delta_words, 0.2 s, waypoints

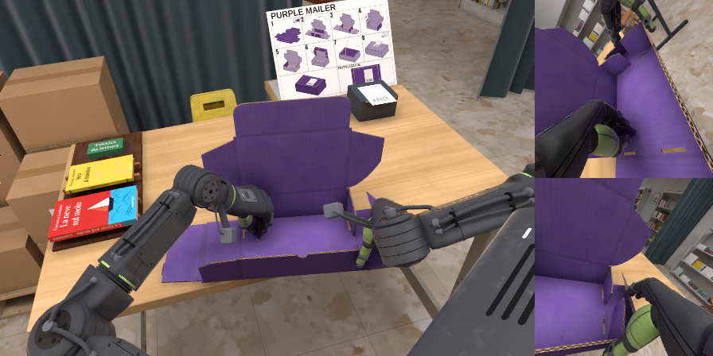R 165 594 512, -14 96 26, 41 -19 89, 96, tips 15 -12 123, 20 104 125, 4 106 125, -12 107 121, -28 104 102. L -66 636 580, -9 98 20, -91 0 -41, 0, tips 17 -43 123, 24 -56 125, 4 -53 125, -12 -51 121, -25 -49 108. Base. Camera 1461, -4 64 76, 100 6 0

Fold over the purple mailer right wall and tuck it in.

R left 11 up 3 away 6 ccw 7 tipright 9t501501500i500499500m500501500r500500500l500501500 L left 1 down 15 near 1 tipnear 2 tipleft 1t502471485i496518492m501509496r500502499l498499500 B500500500
